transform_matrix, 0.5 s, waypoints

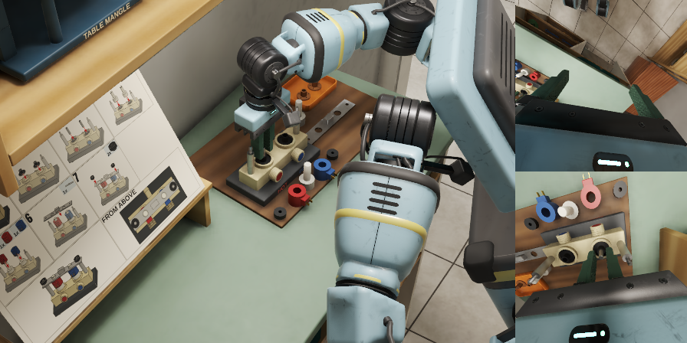R 594 -182 99, 0 0 -100, 41 91 0, 19. L 331 155 301, 0 0 -100, 0 100 0, 110. Base. Camera 320 846 1110, 19 -68 -71, -97 -26 -1
right matrix: -0.914 0.406 -0.001 0.594 0.406 0.914 -0.001 -0.182 0.001 -0.001 -1.000 0.099; gripper: 0.019
left matrix: -1.000 0.000 0.000 0.331 0.000 1.000 0.000 0.155 0.000 0.000 -1.000 0.301; gripper: 0.110
base: 0.000 0.000 0.000

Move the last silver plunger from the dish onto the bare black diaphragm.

right matrix: -0.916 0.402 -0.003 0.589 0.402 0.916 -0.003 -0.222 0.001 -0.004 -1.000 0.150
left matrix: -1.000 0.000 0.001 0.330 0.000 1.000 0.000 0.155 -0.001 0.000 -1.000 0.301
